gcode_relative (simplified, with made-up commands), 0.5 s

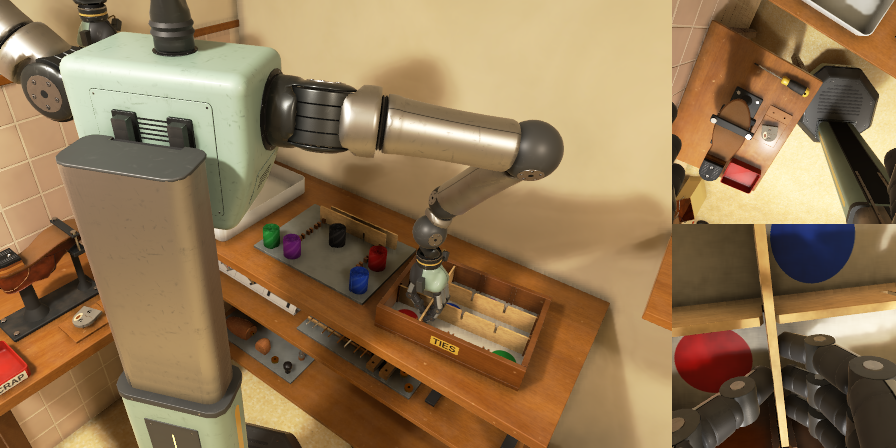R 254 -472 65, -4 -13 -99, -32 -94 13, 1, tips 0 -14 144, 23 4 146, 0 4 146, -23 5 147. L 372 372 507, 0 0 -100, 0 -100 0, 126, tips 0 76 145, 23 -74 147, 0 -74 147, -23 -74 147. Base. Camera -667 -413 951, 80 16 -58, 22 -97 4

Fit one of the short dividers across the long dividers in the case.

T1 G91 G1 X0.1 Y0.3 Z6.7 A0.0 B0.0 C0.0 S4.7
T1 M100 (thumb) 0.0 -2.7 -0.1
T1 M100 (index) 0.0 2.7 0.2
T1 M100 (middle) 0.0 3.1 0.3
T1 M100 (ring) 0.0 3.1 0.4
